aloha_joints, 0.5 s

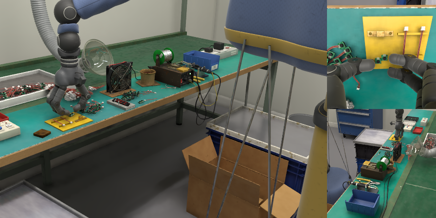R joints 75 -4 -109 62 -65 -5 69, 773 205 18, 0 3 -100, 2 100 3, 25, tips 0 -24 158, 15 23 160, -15 23 160. Torso joints 851. Camera -361 928 574, 63 -68 -37, -72 -69 4
[1.302, -0.065, -1.900, 1.085, -1.143, -0.089, 1.196, 0.16, 0.000, -0.024, 0.158, 0.015, 0.023, 0.160, -0.015, 0.023, 0.160, 0.851]

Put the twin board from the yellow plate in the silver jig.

[1.295, -0.068, -1.903, 1.075, -1.135, -0.093, 1.190, 0.15, 0.000, -0.022, 0.158, 0.015, 0.021, 0.160, -0.015, 0.021, 0.160, 0.851]
